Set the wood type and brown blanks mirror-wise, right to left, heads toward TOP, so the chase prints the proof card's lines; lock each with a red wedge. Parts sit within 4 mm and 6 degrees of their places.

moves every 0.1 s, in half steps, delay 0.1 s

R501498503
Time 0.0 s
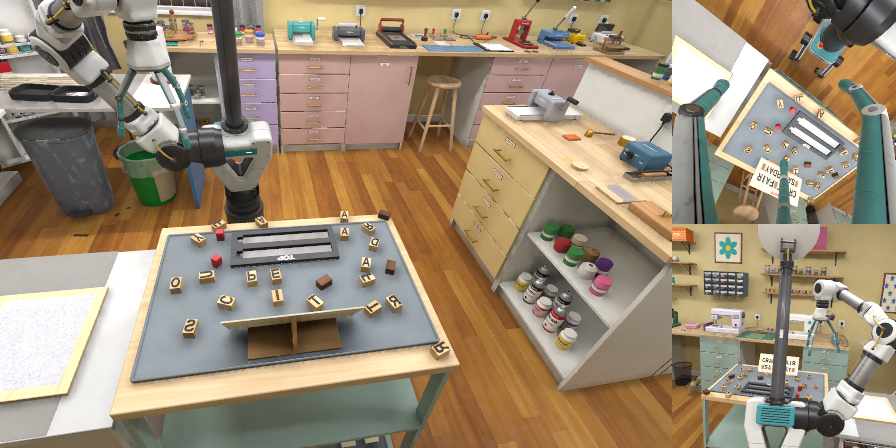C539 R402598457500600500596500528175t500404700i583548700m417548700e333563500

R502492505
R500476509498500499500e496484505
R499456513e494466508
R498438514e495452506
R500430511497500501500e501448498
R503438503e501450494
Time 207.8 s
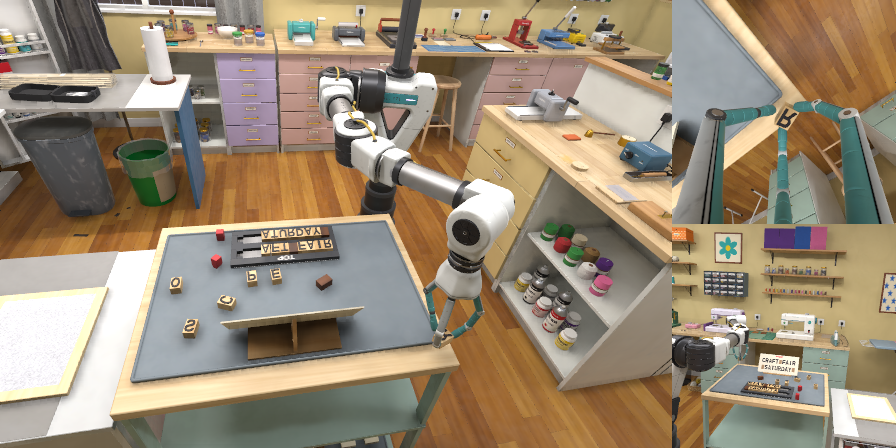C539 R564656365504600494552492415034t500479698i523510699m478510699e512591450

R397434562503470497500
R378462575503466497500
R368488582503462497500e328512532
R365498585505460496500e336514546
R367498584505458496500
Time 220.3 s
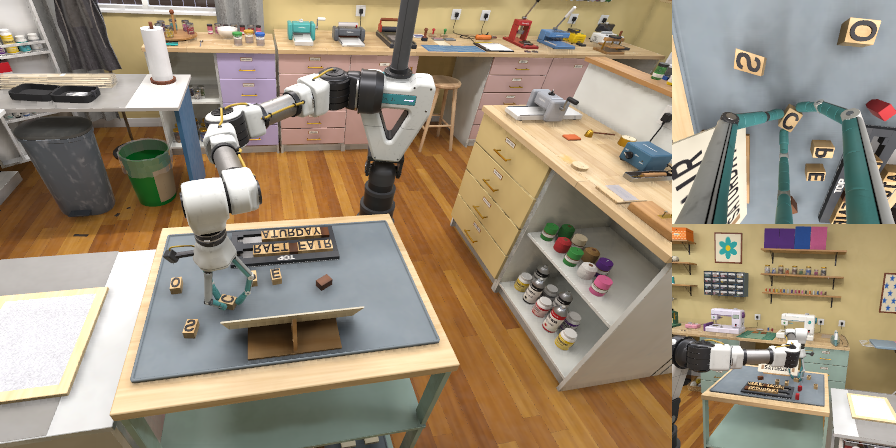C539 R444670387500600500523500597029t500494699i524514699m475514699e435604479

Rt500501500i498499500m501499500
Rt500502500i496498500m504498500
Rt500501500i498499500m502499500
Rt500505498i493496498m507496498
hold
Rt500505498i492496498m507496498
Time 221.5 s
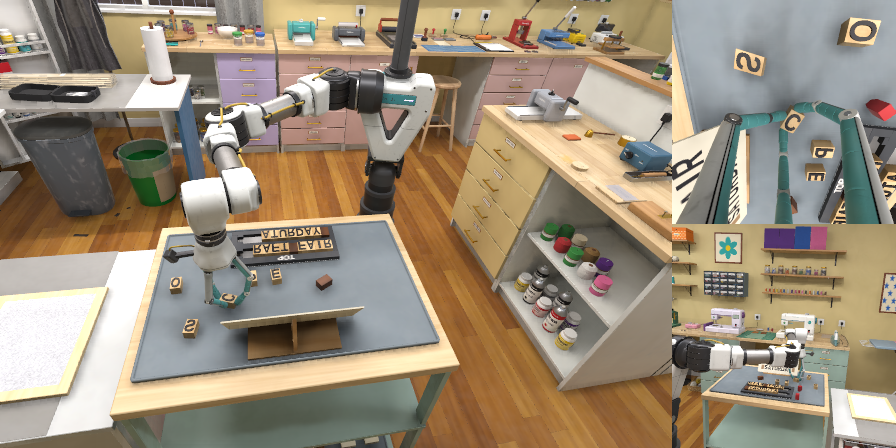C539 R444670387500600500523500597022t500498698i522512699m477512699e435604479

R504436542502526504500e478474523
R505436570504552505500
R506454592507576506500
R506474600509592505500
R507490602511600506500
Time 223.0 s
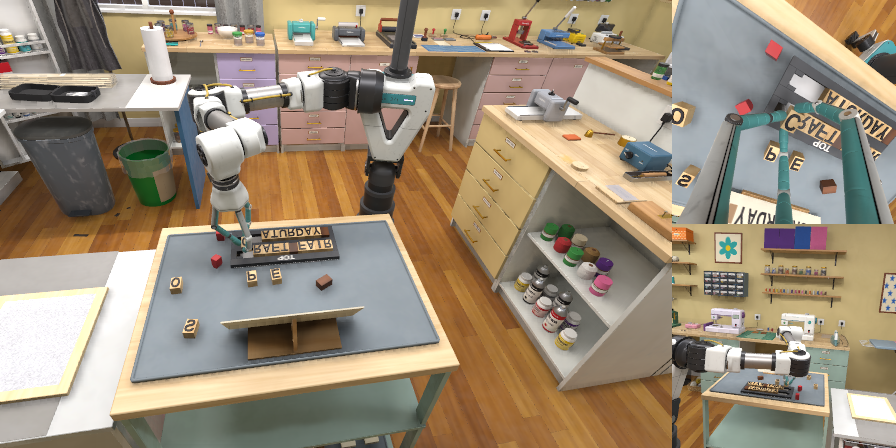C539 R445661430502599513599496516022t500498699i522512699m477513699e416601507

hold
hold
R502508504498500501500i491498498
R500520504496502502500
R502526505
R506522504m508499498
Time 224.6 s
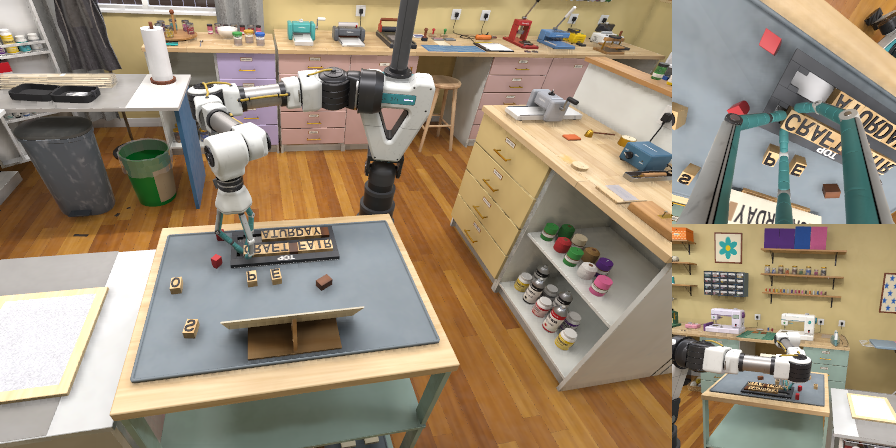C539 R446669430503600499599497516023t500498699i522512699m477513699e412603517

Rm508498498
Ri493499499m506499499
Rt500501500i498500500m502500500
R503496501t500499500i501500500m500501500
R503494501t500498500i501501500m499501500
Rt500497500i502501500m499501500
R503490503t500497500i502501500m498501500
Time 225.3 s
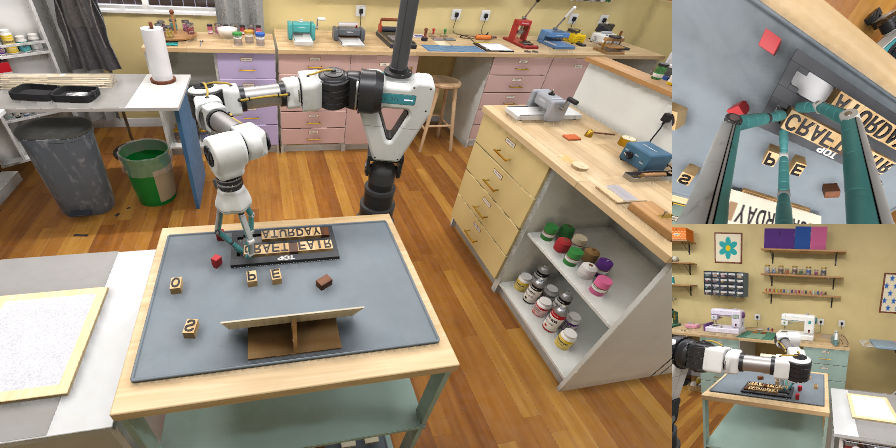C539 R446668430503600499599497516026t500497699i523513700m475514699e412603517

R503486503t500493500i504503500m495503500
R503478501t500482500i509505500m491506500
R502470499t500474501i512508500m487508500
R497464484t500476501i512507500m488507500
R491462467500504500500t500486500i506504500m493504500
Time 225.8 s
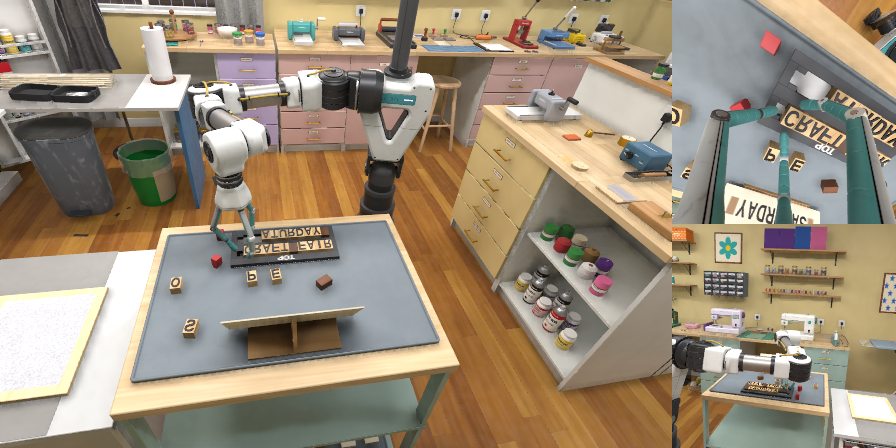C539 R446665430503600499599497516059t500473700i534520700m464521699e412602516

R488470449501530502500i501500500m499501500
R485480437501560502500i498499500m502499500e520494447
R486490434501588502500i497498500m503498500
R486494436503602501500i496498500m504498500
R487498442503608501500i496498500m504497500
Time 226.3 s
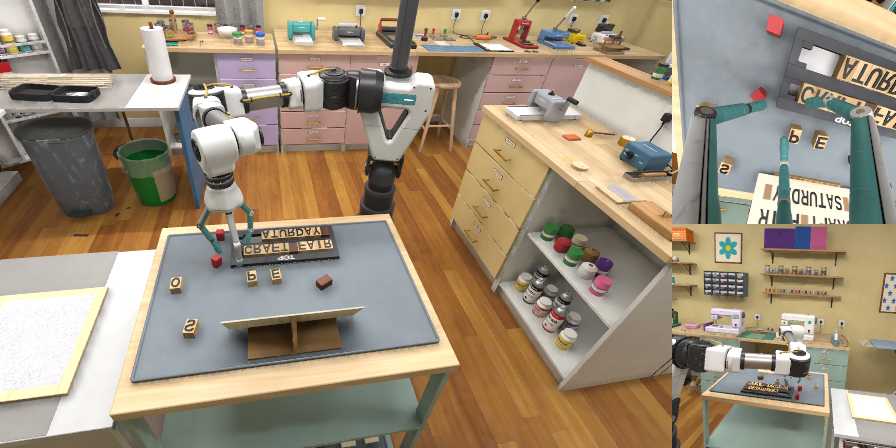C539 R442660418503600499598497478069t500464699i536521700m462522699e417601505

R488496444503608501500i496498500m504497500
R488496449501608502500m504497500e522500457
R489496452500610500500e522496457
R489496452500610500500m502499500
R490496454500610500500
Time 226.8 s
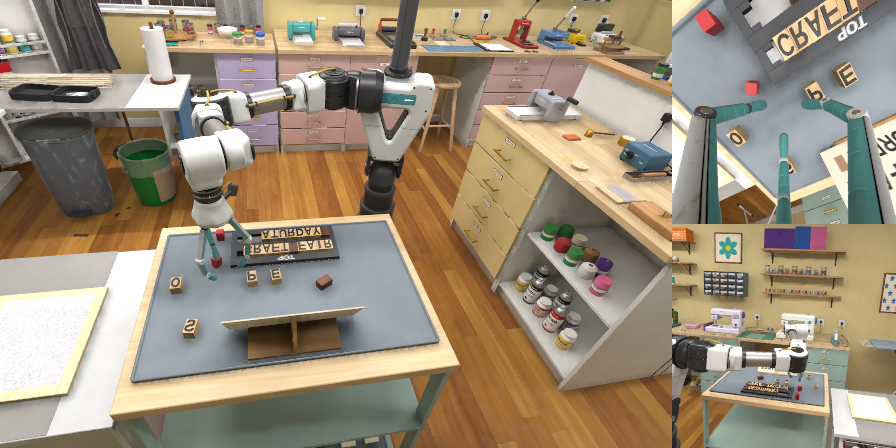C539 R439660405502600500549499413061t500464699i532519700m467518700e422601495

R490496454500610500500
R488498455500610500500
R490498454499610498500
R490498454499610498500e530498460
R489496452499610498500e533494461
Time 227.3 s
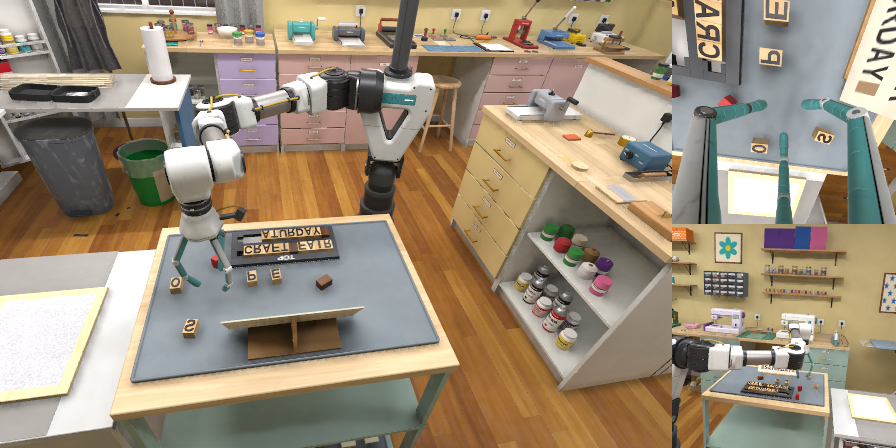C539 R436660394503600499466500406061t500464699i532519700m468518700e429602486

R488496450497610499500
R488498449497610499500
R488500444498608501500
R487502442498602501500
R489506441498594501500
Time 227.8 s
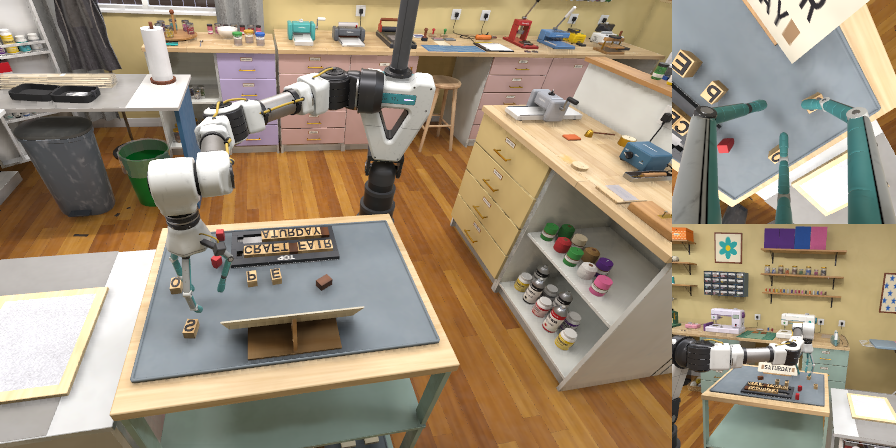C539 R433660382502600496407500462061t500464699i532519700m468518700e439601475

R489514448498570501500
R490520458498544501500
R496516476498520501500
hold
hold
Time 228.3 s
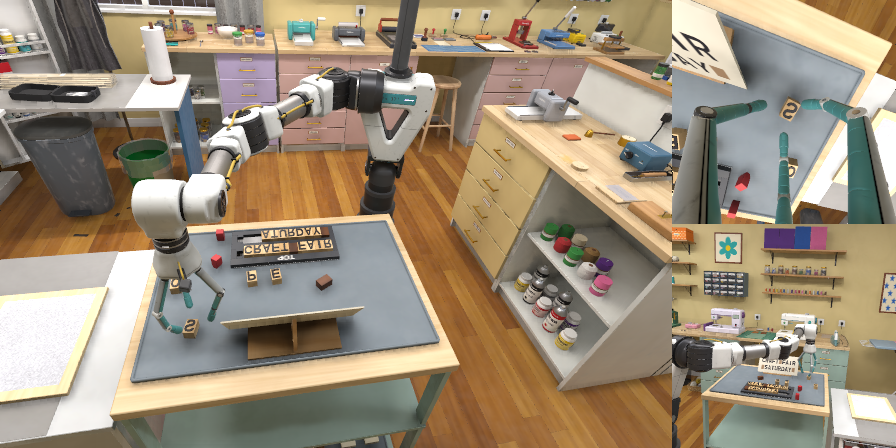C539 R431664372501600496400501503061t500464699i532519700m468518700e451600465

hold
hold
hold
hold
R503496507
hold
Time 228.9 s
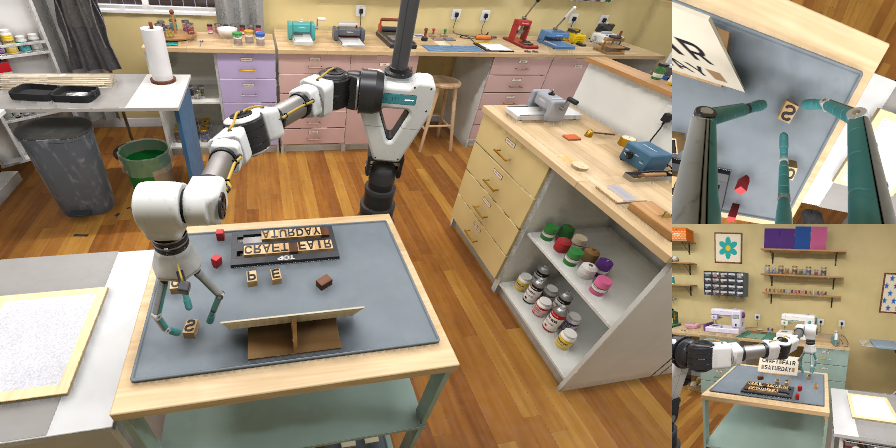C539 R431664371500600495400500503061t500464699i532519700m468518700e450600466

R503496507
hold
hold
R504516505498496501500t500503500i497498500m503499500
R503534503498492501500t500505500i495497500m504498500
R503536503m504498500
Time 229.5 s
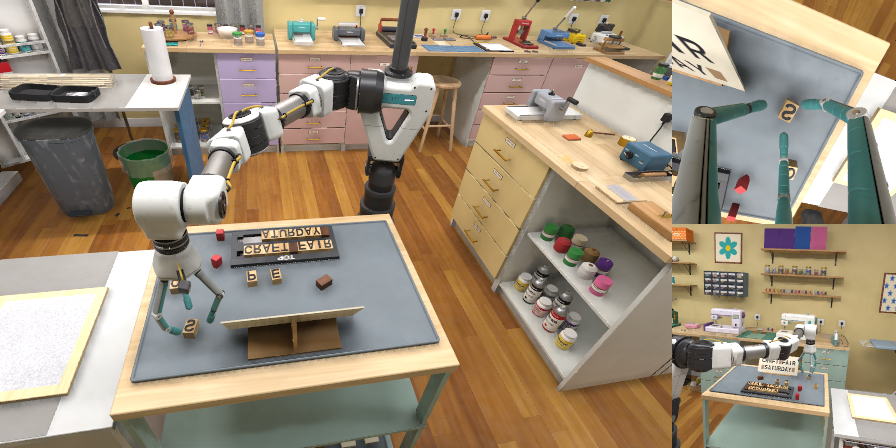C539 R431666372500600495400500502058t500465699i530518700m469518700e449602467

R503522503500496500500t500505500i495497499m504497500e511504491
Rt500505500i495497499m504497500
R504498505t500505500i495497500m505497500
Rt500505500i496498500m505498500
Rt500505500i496498500m505498500
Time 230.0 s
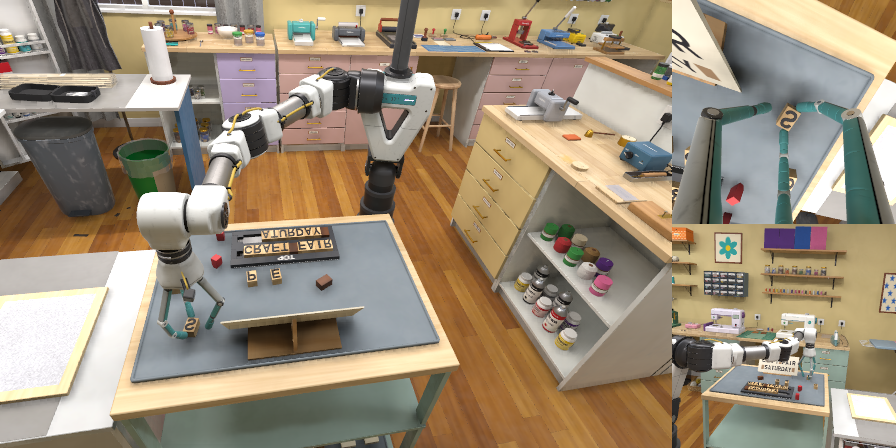C539 R431670372500600495400500499042t500473699i523513700m475514700e449603467

Rt500505500i499500500m501500500
Rt500505500i500500499
Rt500505500i500500499
Rt500505500i499500500
Rt500505500i500501500
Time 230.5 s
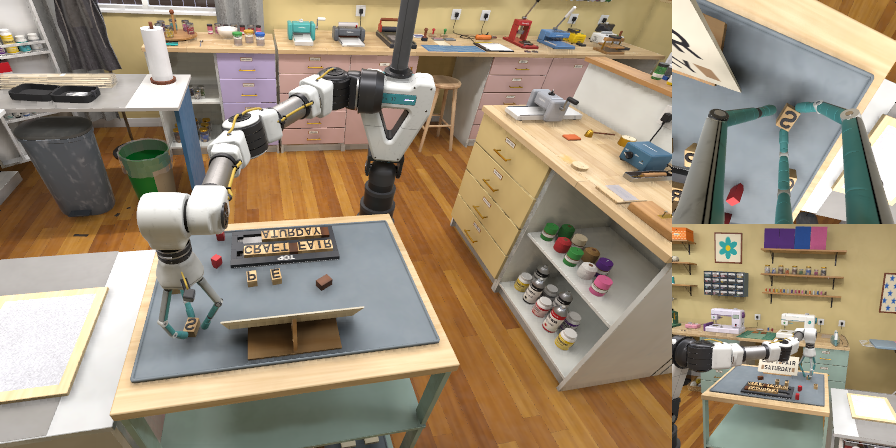C539 R431670372500600495400500500036t500482699i523513699m476514700e449603467

Rt500505500
Rt500505500
Rt500505500
Rt500505500i501500500
Rt500505500
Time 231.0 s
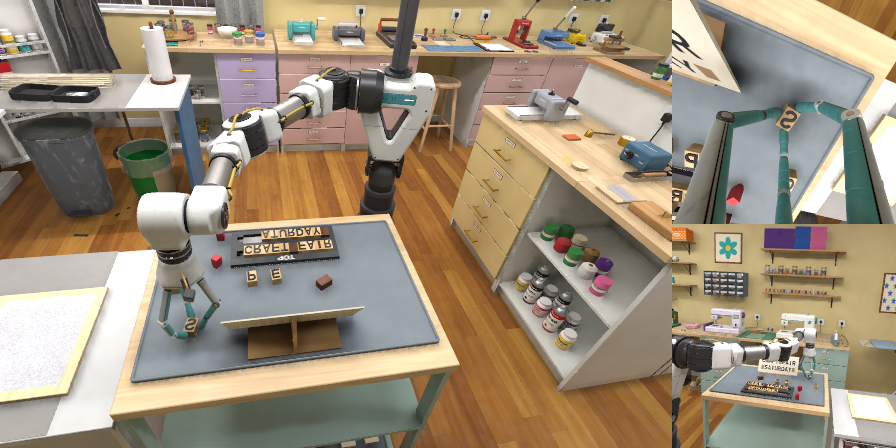C539 R431670372500600495400500499031t500490699i524514699m476514700e449603467

Rt500505500
Rt500505500
Rt500501499i497499499m504498499
Rt500505498i492495499m509495498
Ri492495498m509495498
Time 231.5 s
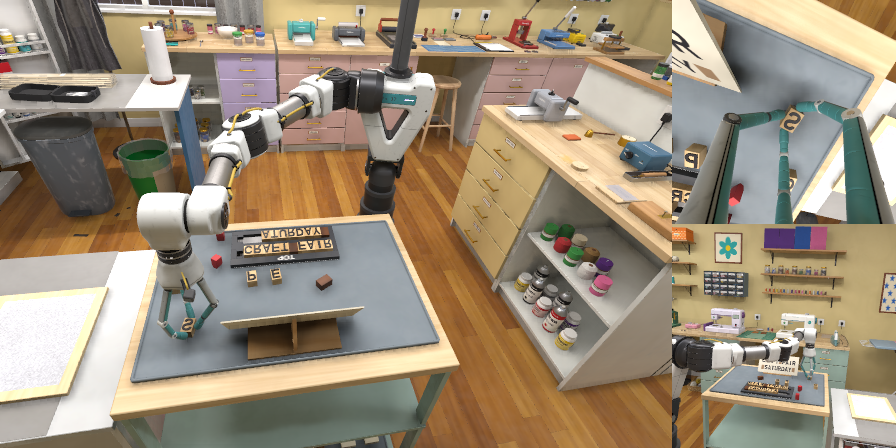C539 R431670372500600495400500499026t500495699i524514699m477513700e449603467

R502494505
R504476509i492497498
R506454517500498500500
R512436541500488500500
R517434567498472501500
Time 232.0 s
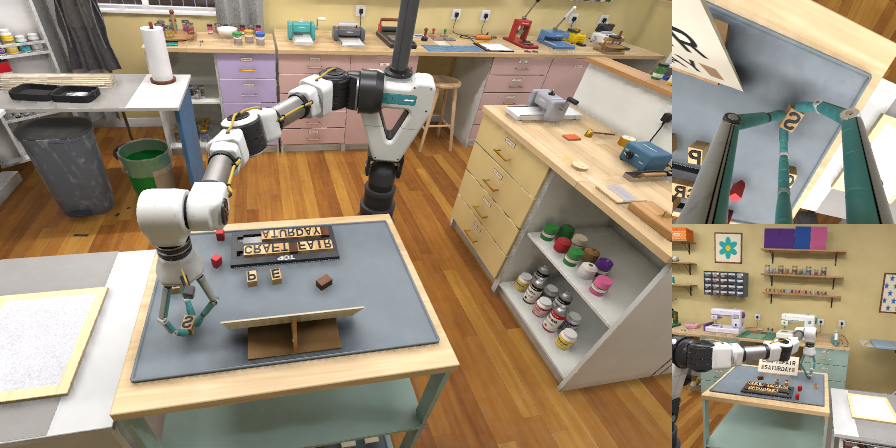C539 R431666373500600495400500499024t500497699i523512699m478512699e445601470

R521450585498446501500
R523472590497422499500e421502582
R523488584497406499500
R520496579499398498500
R520496572498396496500
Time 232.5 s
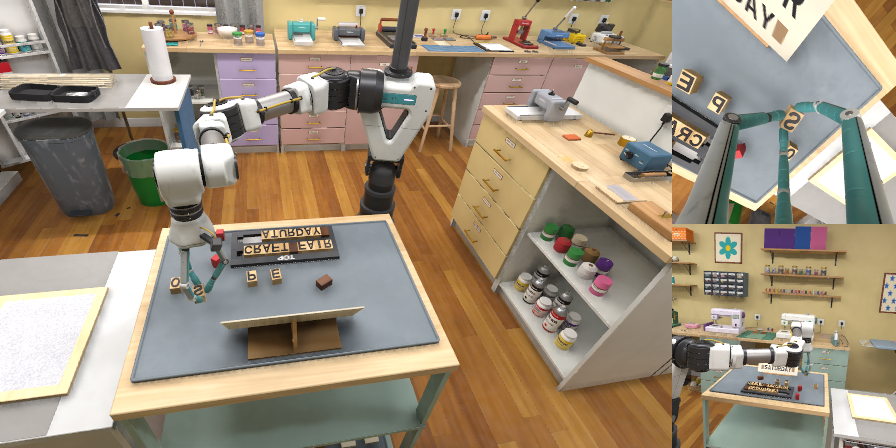C539 R435658390502600493413498451024t500497699i523512699m478512699e427602488

R518498569498396496500
R518498564498396496500
R516496561498394496500e476498539
R516498559500394496500e481498535
R516498559500394496500e483494530
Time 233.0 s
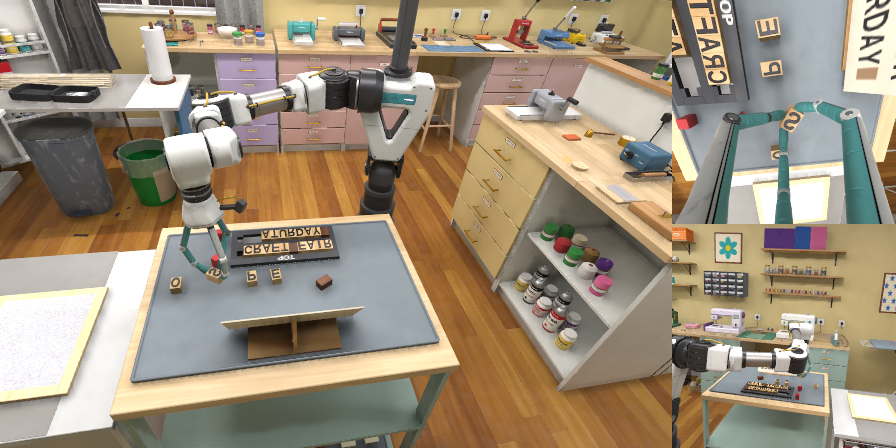C539 R439658405509599496476498403024t500497699i523512699m478512699e420602499

R516498559500396496500
R516496559500396496500
R516496559500396496500
R518496560502394495500
R519498562503394497500
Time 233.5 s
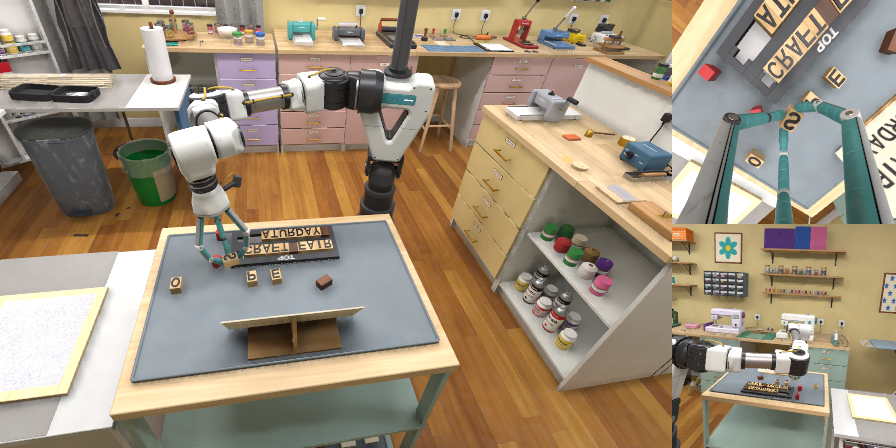C539 R442658418512599504553497415024t500497699i523512699m478512699e417602505

R520498563503396497500
R522496567503396497500e490494522
R521496572505398498500
R523500575505404498500i492498498m508497498
R523506575504416498500
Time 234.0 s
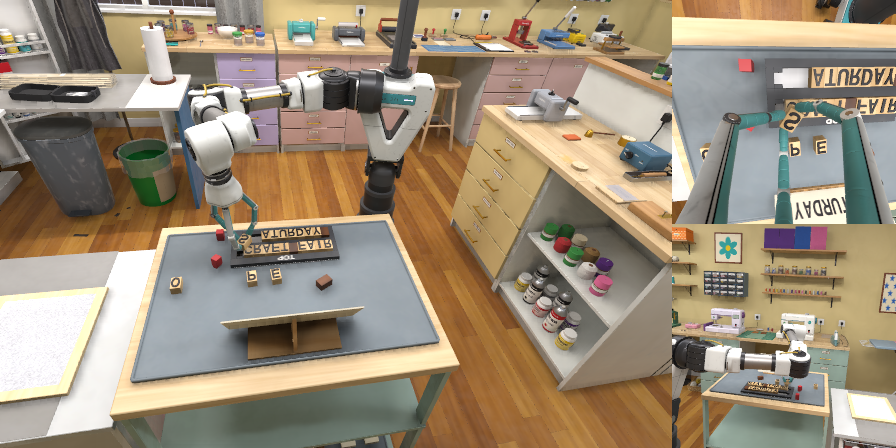C539 R446658433507599515598497479024t500497699i523513699m478512699e414601510

R522512567504438498500
R516516554502462499500
R510514533502482499500
hold
R504500505
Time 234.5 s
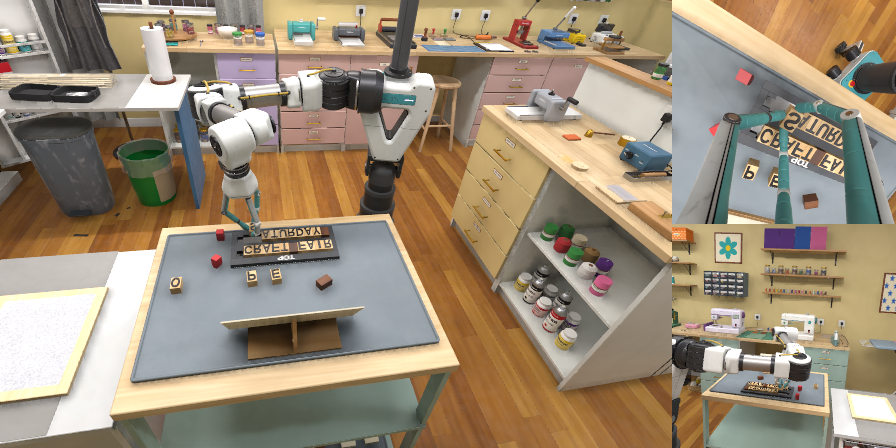C539 R448661445501598518599496516024t500497699i523513699m478512699e412602517

hold
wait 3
R502496499
Rt500503499i492497498m509498498
hold
hold
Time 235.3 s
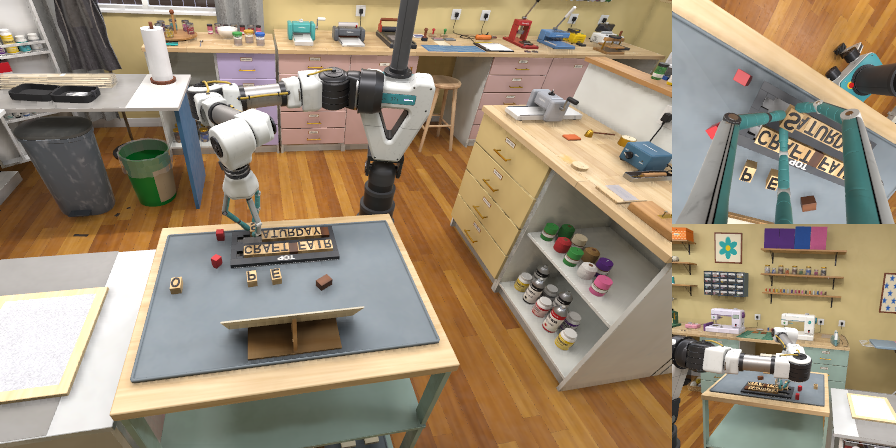C539 R448661445501598518599496516024t500497699i523513699m478512699e412602516

R501498502
hold
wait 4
R503510501499498503500
R500522500497496503500
R503526501
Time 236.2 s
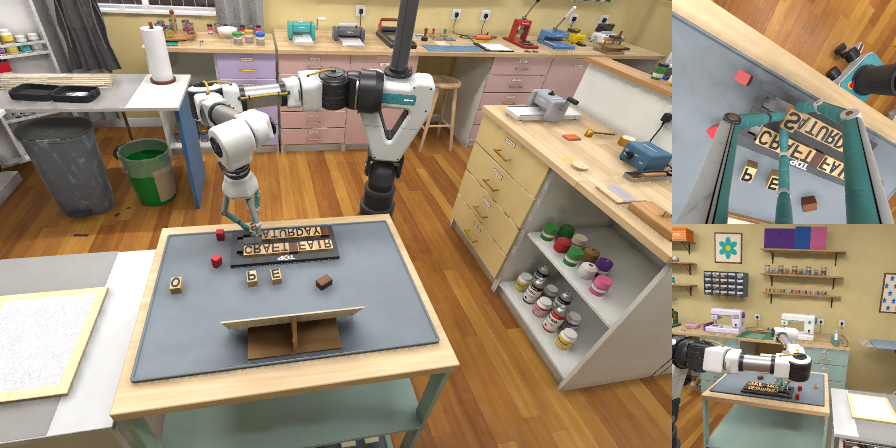C539 R448662445501598518598496517024t500497699i523513699m478513699e412602516

R505522502
R509512500498500501500
R510506498497500499500
R510504502490500498500
R508508507483500497500
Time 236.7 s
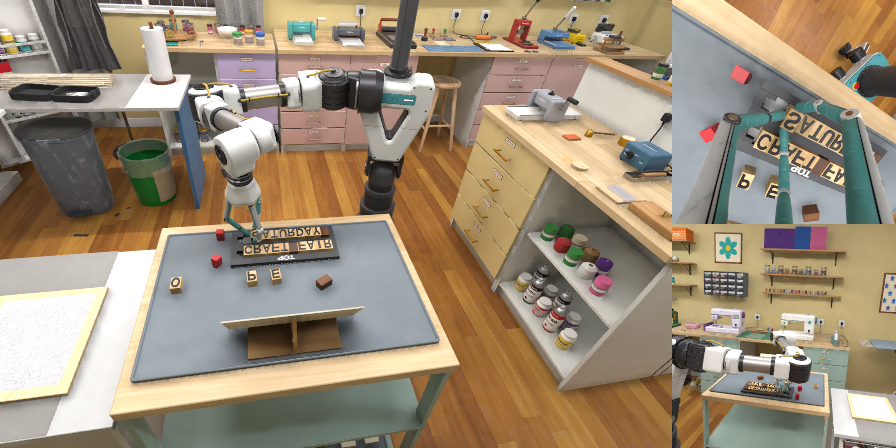C539 R449667444500599516598497518024t500497699i523513699m478513699e412603517

R506508513479500498500
R505508511483500497500
R503502507490500498500
hold
R503500503
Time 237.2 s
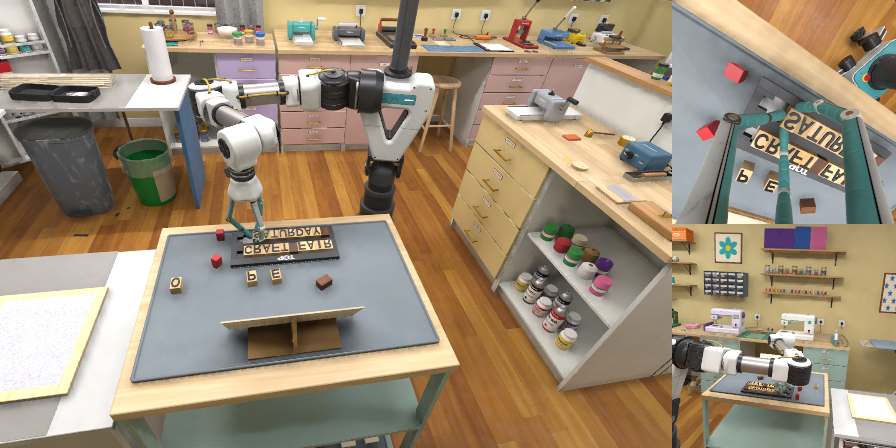C539 R450669445502600504598497518024t500497699i523513699m478512699e410603525

R503500501500500500500
hold
Rt500502500i494498499m506498499
R503498503t500501500i498499500m502499500
Rt500499500i501500500m499500500
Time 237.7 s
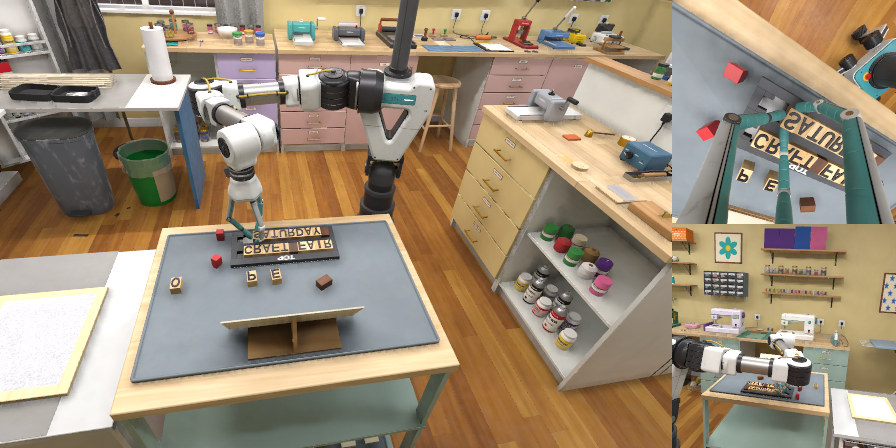C539 R450669445502600504598497518024t500496699i524513699m478512699e410603526

R503496503i501501500m499501500
R503494501t500498500i501501500m498501500
R503492501t500497500i502502500m498502500
R503486501t500492500i505503500m495503500
R501478502t500481500i509506500m491506500
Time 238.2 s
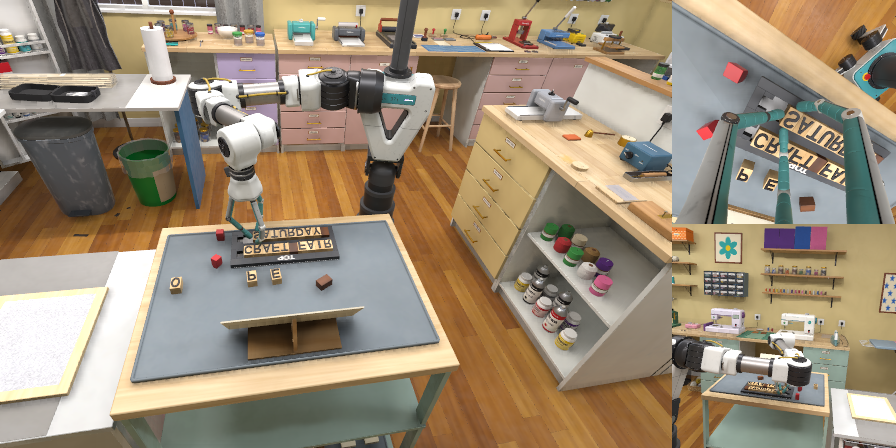C539 R450668445502600504598497518032t500492699i527515700m475514699e410602525

R504470500t500474500i513508500m487508500
R515466493t500478500i511507500
R531464481500502500500i506503500m495503500
R555470462498514501500i500501500m499500500
R576480446498530501500i497499500m502499500e523506424
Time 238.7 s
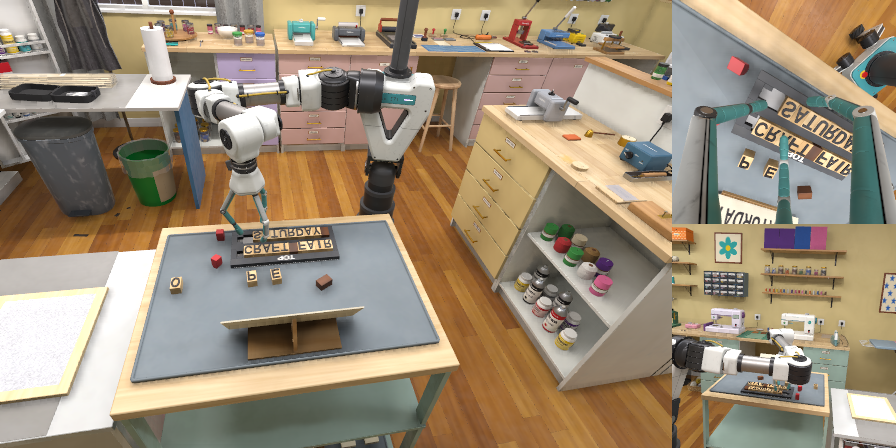C539 R454661442502600504599497516070t500464699i539523700m463522699e411602520

R594488436499550503500i496498500m503498500e532506406
R601494432499564503500i496497500m504498500
R603496431497574503500i496497500m504498500
R603498431496578502500i496498500m503498500
R602498430496580502500i497498500
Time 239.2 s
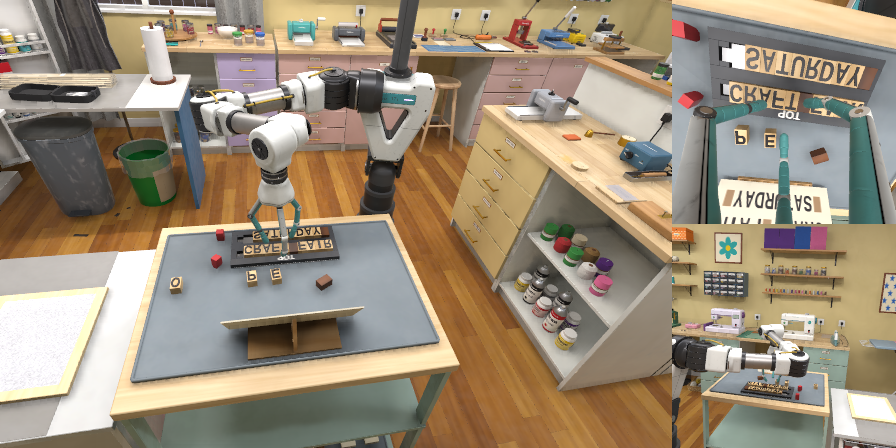C539 R476660427502600502595499469062t500464699i534519700m467519699e421604498

R603498431497578503500i498499500
R599500433497570503500
R593506438497558503500e564504423
R574514449498540501500
R552522465498522501500
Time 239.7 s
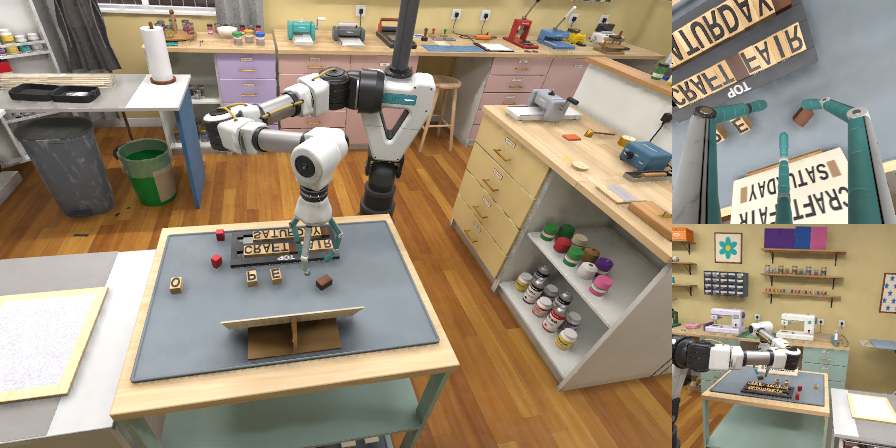C539 R496662412500600501569501427061t500464699i532519700m468518700e436606478

R529518482
hold
hold
hold
hold
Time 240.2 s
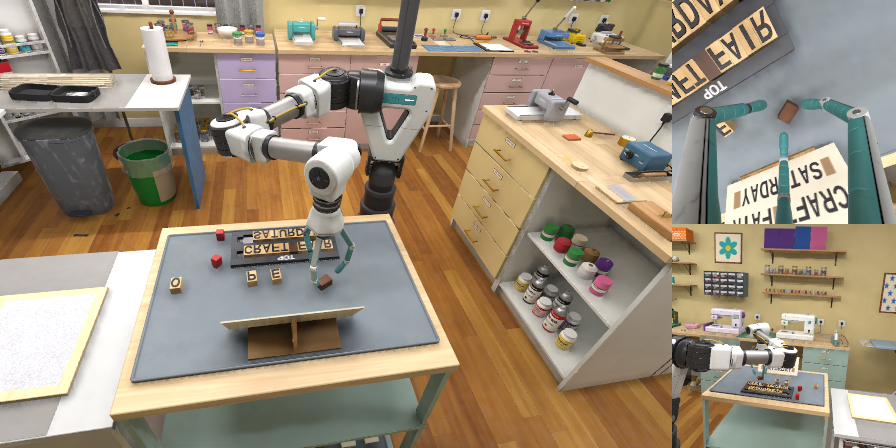C539 R500664410500600500566500425061t500464699i532518700m468518700e438607476

R504516498500502500500t500504500i495497500m504498500
R505534496
R505536496500502500500t500504500m504498500
R504522498t500504500i495497500m505498500
R503508501t500504500i495497500m504497500
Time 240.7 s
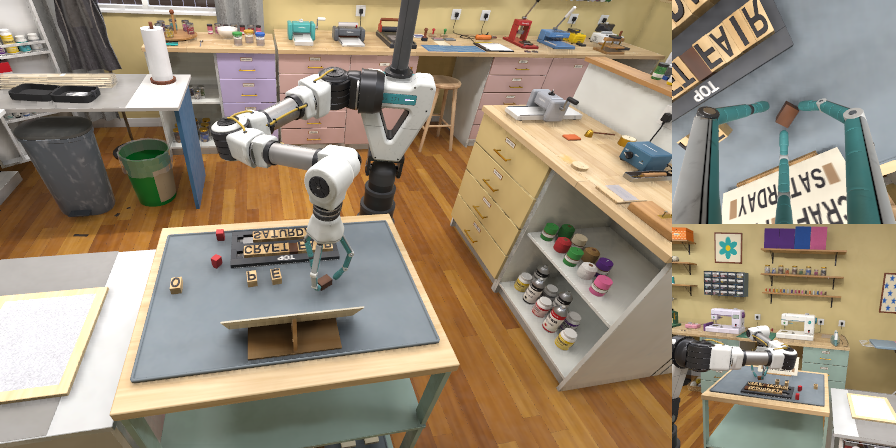C539 R500670409500600500565500424050t500469699i527515700m473516700e439610476

Rt500504501i495497500m504497500
Rt500504501i495497500m504497500
Rt500505500i495497500m505498500
Rt500506500i499500500m501500500
Rt500506500
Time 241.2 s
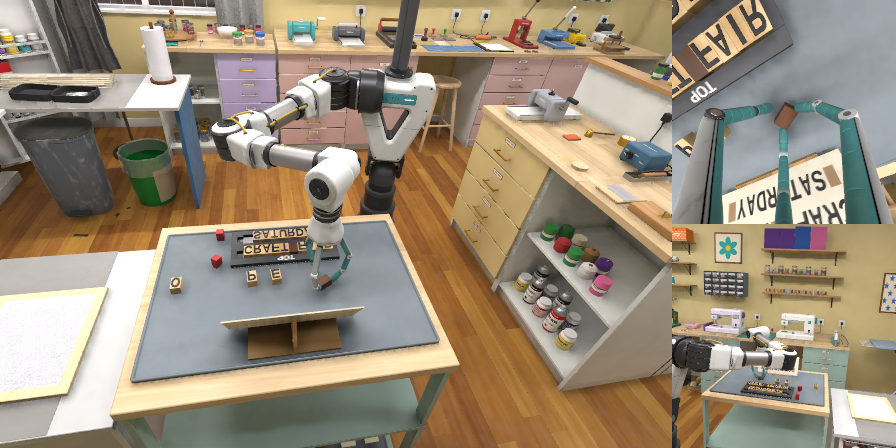C539 R500670409500600500565500424038t500476700i522512700m476513700e439610476

Rt500505500i500501499
Rt500506500
Rt500506500
Rt500506500
Rt500506500
